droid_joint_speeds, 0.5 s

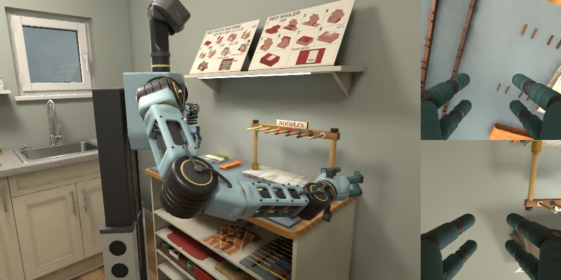R joints 18 56 -39 93 1 22 -37, 587 -211 1092, 75 66 0, -66 75 0, 36, tips 18 -26 131, 19 26 131, -19 26 131, -19 -26 131. L joints -61 40 69 100 -112 92 22, 136 634 1008, 0 0 -100, 53 85 0, 49, tips 18 33 131, 19 -32 131, -19 -32 131, -19 32 131. Torso joints 841. Base. Camera 165 -954 1368, 5 98 -20, 100 -5 -2

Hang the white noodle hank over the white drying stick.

[0.01, -0.01, -0.01, -0.02, 0.00, 0.01, 0.01, 0.68, 0.000, 0.000, 0.000, 0.000, 0.000, 0.000, 0.000, 0.000, 0.000, 0.000, 0.000, 0.000, 0.00, 0.01, 0.00, 0.00, 0.00, 0.00, 0.01, 0.56, 0.000, 0.000, 0.000, 0.000, 0.000, 0.000, 0.000, 0.000, 0.000, 0.000, 0.000, 0.000, 0.000, -0.100, 0.142, -0.532]
